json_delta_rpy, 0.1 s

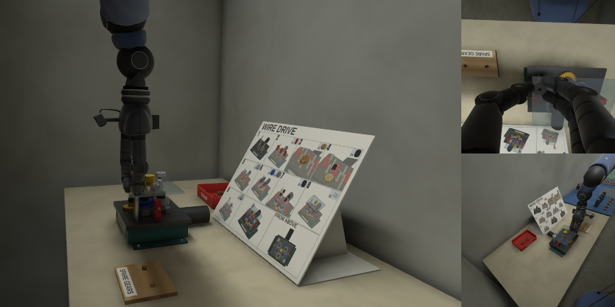R 519 -203 133, -1 -1 -100, 7 100 -1, 12, tips 0 -18 176, 15 14 177, -15 18 178. Camera 341 -1029 323, 44 89 -14, 90 -44 3

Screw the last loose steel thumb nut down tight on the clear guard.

{"arm": {"rotation": {"roll": -0.1, "pitch": -0.1, "yaw": -1.3}, "grip": 0.00}}
